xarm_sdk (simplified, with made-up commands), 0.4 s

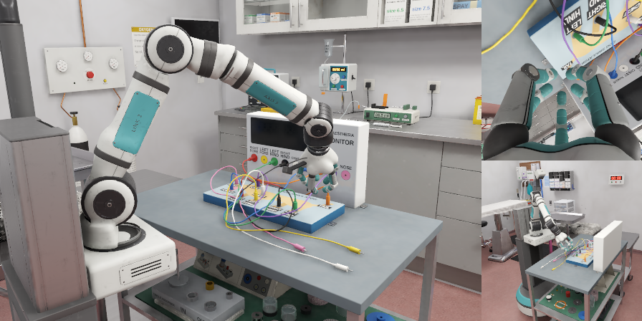R 644 -109 148, 42 34 -84, 82 25 51, 34, tips 0 -25 147, 23 -8 147, 15 20 146, -15 20 147, -24 -8 147. Base. Camera -259 -909 537, 59 77 -26, 79 -61 -2
arm.set_servo_cartesian([643.7, -109.2, 148.4, 148.8, -10.3, 113.1])
arm.set_gripper_position(180)
arm.move_thumb(0.0, -24.9, 146.8)
arm.move_index(23.4, -7.7, 146.6)
arm.move_middle(14.6, 20.0, 146.2)
arm.move_ring(-14.6, 19.9, 146.7)
arm.move_little(-23.6, -7.7, 146.8)
base.move(0.0, 0.0, 0.0)

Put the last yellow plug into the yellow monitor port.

arm.set_servo_cartesian([637.0, -154.3, 134.0, 159.4, 4.2, 140.4])
arm.set_gripper_position(179)
arm.move_thumb(0.0, -24.3, 146.0)
arm.move_index(23.8, -7.8, 146.7)
arm.move_middle(14.8, 19.6, 146.3)
arm.move_ring(-14.4, 20.0, 147.0)
arm.move_little(-23.8, -7.9, 146.8)
base.move(0.1, 0.0, 0.0)
